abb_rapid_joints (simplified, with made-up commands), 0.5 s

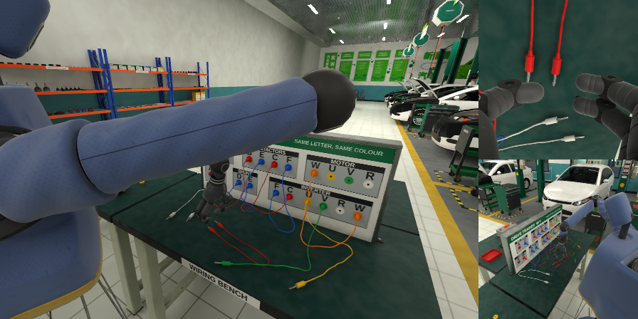R joints 106 22 -115 122 -56 4 -8, 575 35 86, -6 17 -98, -96 -26 1, 35, tips 0 -28 158, 15 29 159, -15 29 160. Torso joints 718. Base. Camera 221 -688 642, 53 78 -34, 83 -56 1
MoveAbsJ [105.6,22.4,-115.3,122.2,-56.0,4.2,-7.6], v10, fine, tool0;
g_MoveTo 34.5;
Set_thumb [0.0,-28.1,157.9];
Set_index [15.2,28.8,159.5];
Set_middle [-15.2,29.0,159.6];
Set_torso [717.8];
Set_base [0.0,0.0,0.0];

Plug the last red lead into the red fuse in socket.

MoveAbsJ [102.8,20.8,-117.3,115.6,-54.3,3.7,-12.6], v150, fine, tool0;
g_MoveTo 24.7;
Set_thumb [0.0,-24.6,157.6];
Set_index [15.2,22.8,160.3];
Set_middle [-15.2,23.0,160.4];
Set_base [0.0,-0.1,0.0];
